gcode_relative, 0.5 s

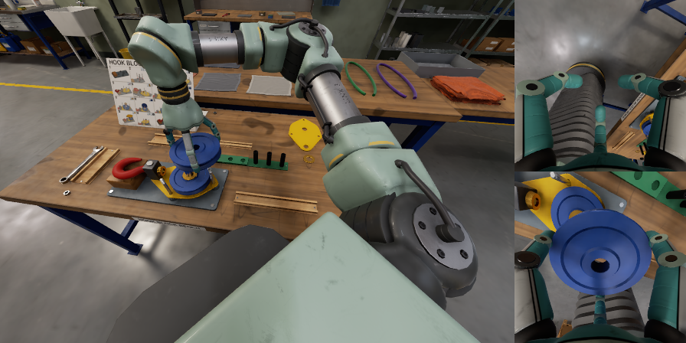R 483 -124 1026, -1 0 -100, -80 -60 1, 131, tips 0 -74 147, 63 37 147, -64 37 147. L 415 410 1055, 0 0 -100, 100 9 0, 57, tips 0 36 138, 32 -18 138, -32 -18 138. Base. Head -37 50. Camera 87 -45 1361, 51 -39 -77, -60 -80 0

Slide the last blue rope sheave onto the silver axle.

T1 G91 G1 X30.6 Y22.7 Z-50.5 A-0.3 B-0.4 C-5.2 S116.3
T2 G91 G1 X0.0 Y0.0 Z0.0 A0.0 B0.0 C0.0 S56.6
